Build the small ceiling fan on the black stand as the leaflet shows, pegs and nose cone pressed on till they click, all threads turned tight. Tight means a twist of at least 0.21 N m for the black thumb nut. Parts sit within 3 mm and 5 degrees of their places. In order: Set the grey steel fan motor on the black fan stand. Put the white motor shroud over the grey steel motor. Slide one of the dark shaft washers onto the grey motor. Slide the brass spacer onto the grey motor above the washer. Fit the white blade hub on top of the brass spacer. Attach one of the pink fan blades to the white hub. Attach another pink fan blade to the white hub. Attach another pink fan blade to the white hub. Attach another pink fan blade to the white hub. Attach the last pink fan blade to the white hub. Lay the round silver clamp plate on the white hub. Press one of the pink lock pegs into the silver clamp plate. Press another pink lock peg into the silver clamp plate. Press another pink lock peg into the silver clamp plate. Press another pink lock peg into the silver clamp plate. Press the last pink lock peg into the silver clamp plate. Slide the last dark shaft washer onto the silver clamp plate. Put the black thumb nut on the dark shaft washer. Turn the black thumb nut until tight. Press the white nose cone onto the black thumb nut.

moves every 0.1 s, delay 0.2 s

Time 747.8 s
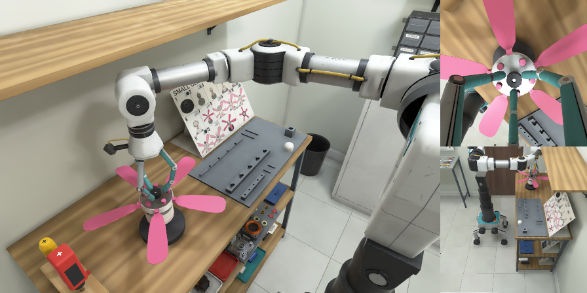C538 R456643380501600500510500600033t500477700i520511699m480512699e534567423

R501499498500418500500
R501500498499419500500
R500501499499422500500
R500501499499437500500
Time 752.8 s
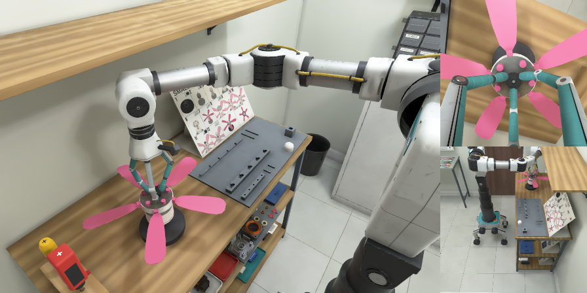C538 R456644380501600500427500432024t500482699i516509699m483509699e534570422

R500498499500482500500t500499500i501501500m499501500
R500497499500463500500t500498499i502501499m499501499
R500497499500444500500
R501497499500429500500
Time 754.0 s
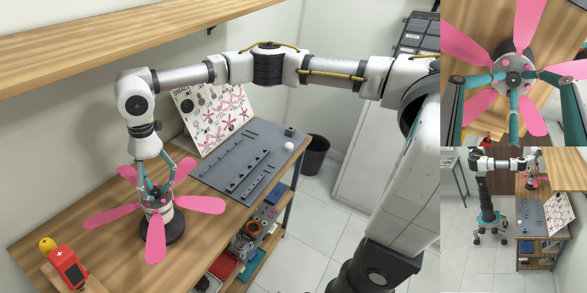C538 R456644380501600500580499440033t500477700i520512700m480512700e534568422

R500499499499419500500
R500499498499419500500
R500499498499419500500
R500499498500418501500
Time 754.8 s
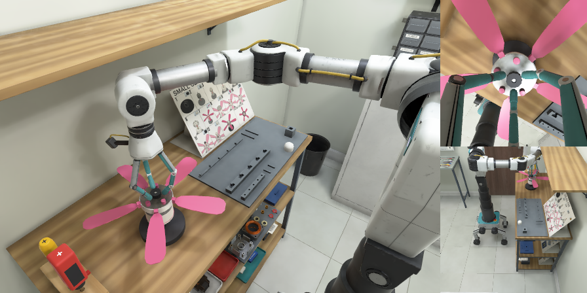C538 R455644380500600500532500595033t500477700i520512700m480512700e534567422

R501499498499419500500
R500499499499419500500
R500499498500418500500
R500500498500418500500
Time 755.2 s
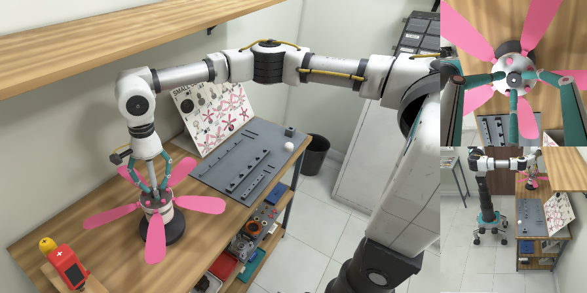C538 R456644380501600500446501584033t500477700i520512700m480512700e534567423

R501501498500421500500
R501501499499436500500
R500501499499455500500
R500501499500475500500
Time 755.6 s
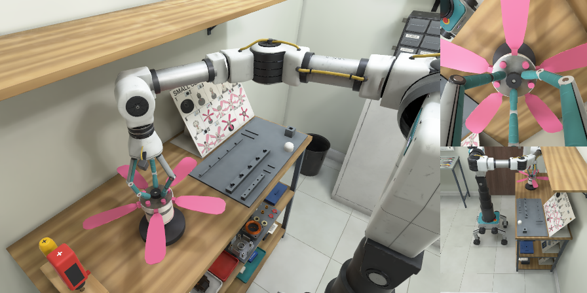C538 R456644380501600500403501524033t500477700i520512700m480512700e534567422

R500500498500488500500
hold
hold
hold
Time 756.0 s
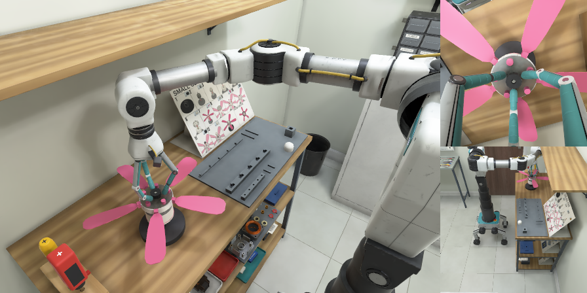C538 R456644380501600500400501494033t500477700i520512700m480512700e534567422

hold
R500499499500502500500t500505500i496497500m505497500
R500499499500504500500
R500499499500510500500t500505500i496497500m505497500
R500499499500518500500t500503499i497499499m504498498
R500499499501535500500t500507497i491496496m510494496
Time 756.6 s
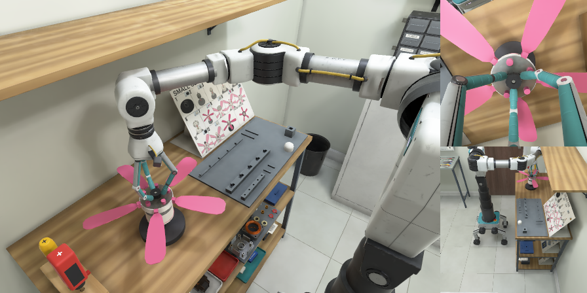C538 R455644380501600500400501496027t500480700i518510700m482510700e534567422

R500500499501552500500t500512496i484493494m515490494
R500499498501565500500t500513496i483492494m515489494
R501499498501572500500
R501499498501574500500
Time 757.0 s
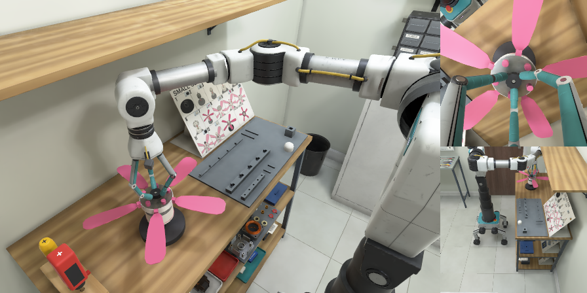C538 R455645380501600500406501534024t500481699i517509699m484510699e534567422

R500499499501575500500
R500499499500575500500m514489494
R500499499500575500500
R501499499500575500500
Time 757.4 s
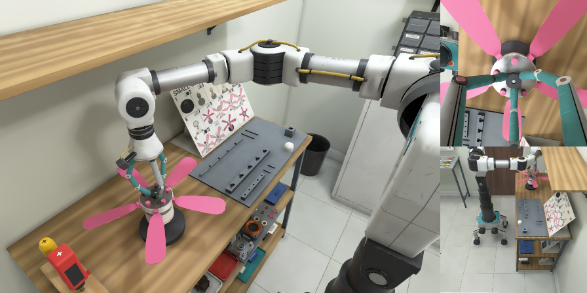C538 R455645380501600500459500591024t500482699i517509699m484510699e534567422

R501499498501574500500
R501499498501574500500
R500499498501575499500
R500499499501575499500
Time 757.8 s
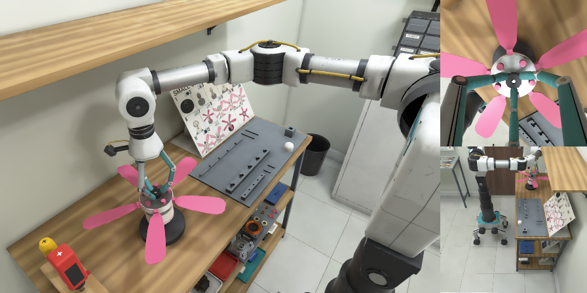C538 R455645380501600499529500596024t500482699i517509699m484510699e534568423

R500499499501575499500t500508498i488496497m508491497
R501499499501575500500
R501499498501575500500
R501499498501575500500m509491496e501507500
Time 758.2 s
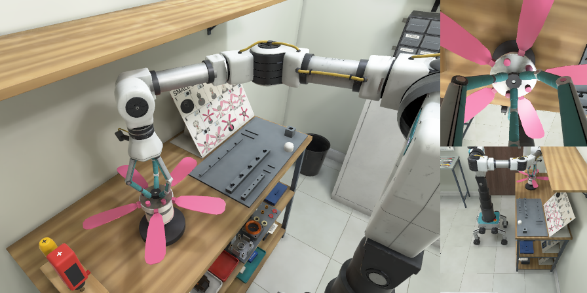C538 R455645380501600500589499545024t500482699i517509699m484510699e534568422

R500499498501575500500
R500499498501575500500
R500499498500572500500
R501499498500559500500
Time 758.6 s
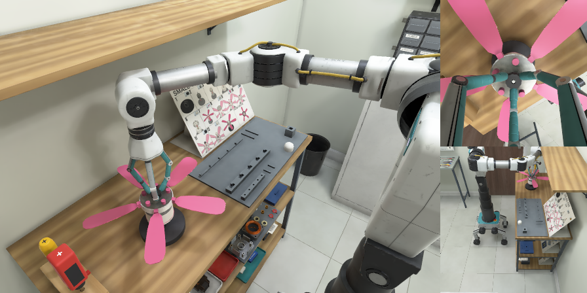C538 R455645380501600500590499456024t500481699i516509699m484510700e534569422

R501499499500542500500
R500499499500524500500
Rt500510497i487496496m510490496
Rt500511496i485495495m512489495
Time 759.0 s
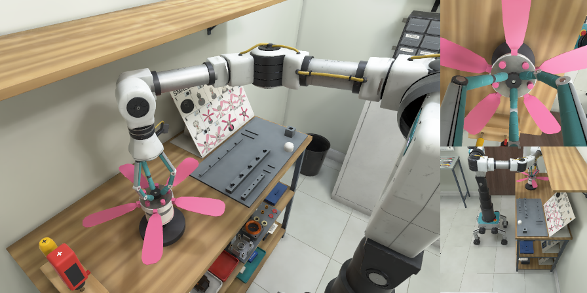C538 R455645380500600500551499414024t500481699i517508699m484510699e534570423

Rt500512496i483494494m513487494
hold
hold
R501499498501499500500t500509498i486496496m510489496
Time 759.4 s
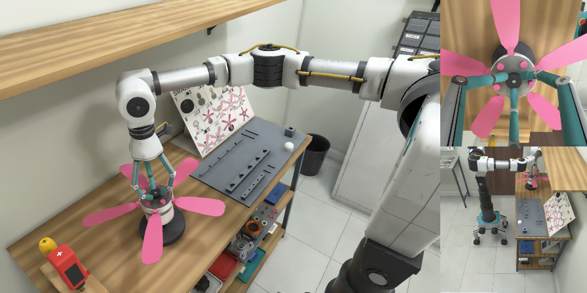C538 R455645380500600499543499410024t500482699i517508699m484510699e534570423

R501500498501497500500t500504499i495498499m504496499
R501499498500491500500t500499500i501500500m499500500
R501499499500483500500i501501500m499501500
R500497499500465500500t500499500i501501500m499501500
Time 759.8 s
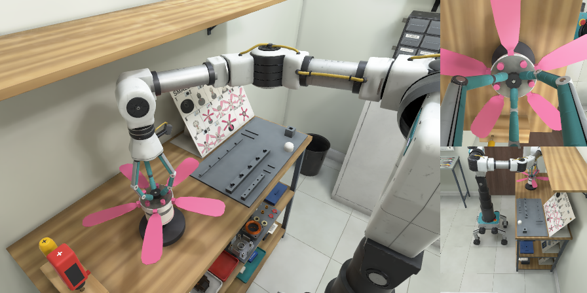C538 R455645380500600500545500410025t500481699i517508700m484510700e534570422

R500496499500448500500t500498500i502501500m498501500
R500496498500435500500i502501500
R501498498500429500500i502501500m498501500
R501499499500426500500t500499500i501501500
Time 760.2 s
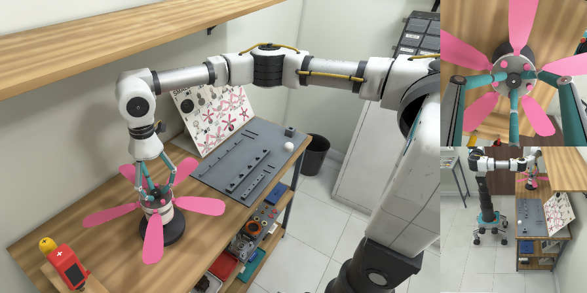C538 R455644380500600500569500428029t500479699i519510700m482511700e534569422

R500499499499426500500t500499500
R500499499499426500500t500499500i500501500
R500499498499426500500
R500499498500425501500t500499500
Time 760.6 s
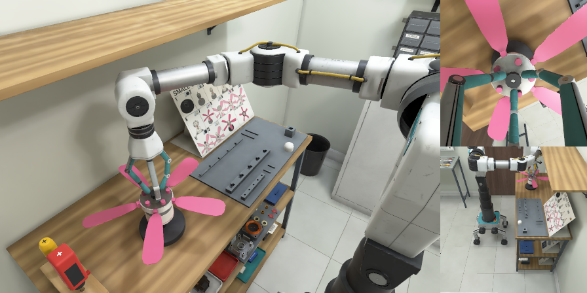C538 R456644380501600500600499508034t500477699i521511700m480512700e534568422

R500499498500425501500
R501499499500425501500
R501499499499426500500
R501499499499426500500
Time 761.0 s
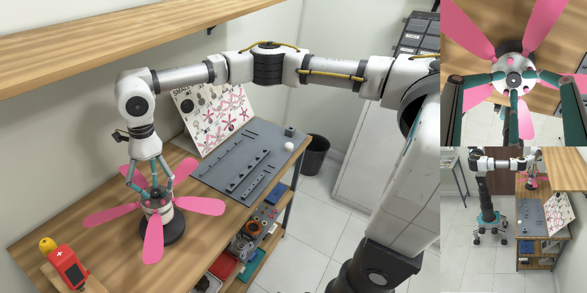C538 R455644380500600500563500578034t500476699i520511700m480512700e534568422

R500499499500426500500
R500499498500425500500
R500499498500425500500
R500499498500425500500
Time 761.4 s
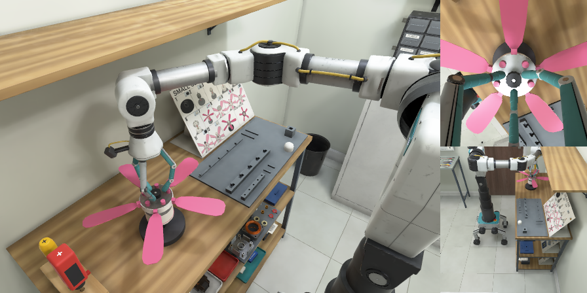C538 R455644380501600500487500599034t500476699i520511700m480512700e534567422

R500499499499426500500
R501500499499426500500
R501502499499428500500
R501503499500441500500
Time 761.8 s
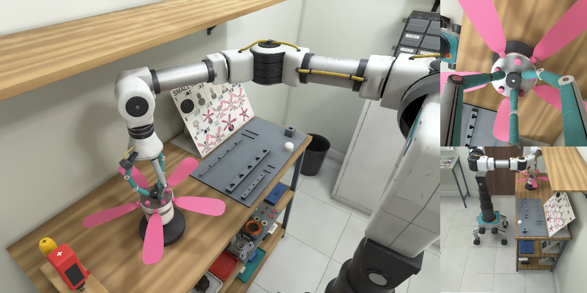C538 R455644380501600500425501566034t500476699i520511700m480512700e534567422

R500503498500458500500
R500502498500476500500
hold
hold
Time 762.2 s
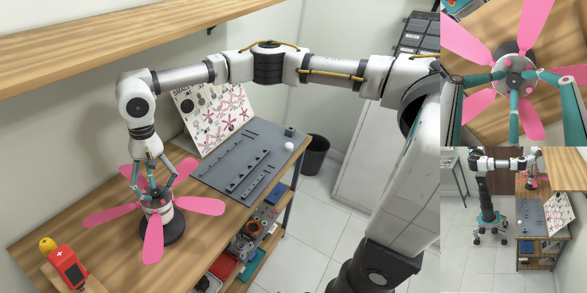C538 R455645380501600500400501501034t500476699i520512699m480512700e534568422

Ri502500500
Ri503500501
hold
Rt500502500i500499501m503498500
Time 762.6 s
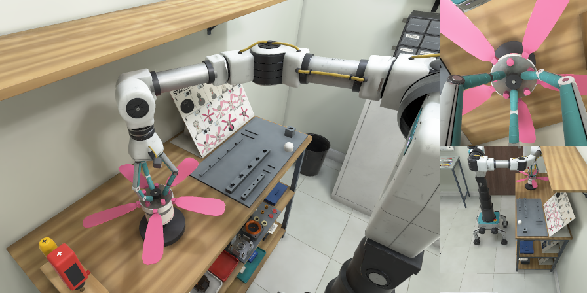C538 R455645380501600500400501495033t500476699i519512699m480512700e534568422

R501500498500501500500t500504500i497497500m505496499
R501500498500504500500t500504500i497497500
R501499498501509500500t500504500i496497500m500499500
R501499498501518500500t500504500i501500500
R500499498501534500500t500501500i499499500m501499500
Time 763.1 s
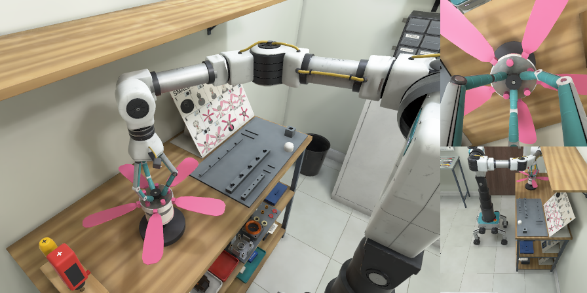C538 R456645380501600499400501497027t500480699i517510699m482510700e534568422

R500499499500550500500t500504498i492496497m508495497
R500499499500562500500t500508497i485494495m514492495
R500499499500567500500i487496496m512491496
R500499499501570500500t500507498i487499497m510489496
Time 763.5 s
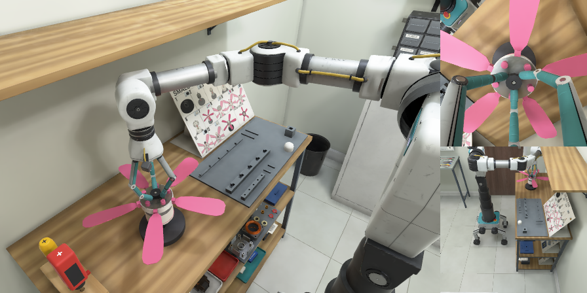C538 R456645380501600500406501534025t500481699i517507699m483512699e534568422

R501499499501570500500t500508498i484502496m509485495
R501499499501571500500t500509498i482502496m510484495
R501499499501571500500t500510497i479503495m512483494
R501499499501571500500m512482494
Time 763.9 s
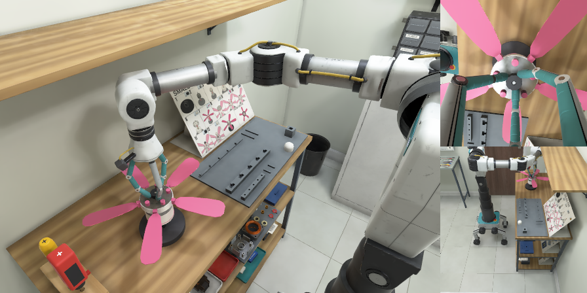C538 R455645380501600500454501589024t500483699i518504699m485513699e534568422

R501499499500569499500i478505494m512481493
R501499499500485500500m510481494
hold
Ri480504495m508478494
